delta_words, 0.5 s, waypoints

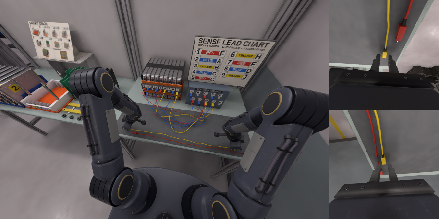R 445 675 263, 47 88 -11, 22 0 98, 22. L -279 689 417, -47 87 10, -21 0 -98, 22. Base. Camera 718, 0 77 64, 100 0 0

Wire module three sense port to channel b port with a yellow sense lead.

R right 2 down 24 L down 13 near 1 tipaway 0 B500500500
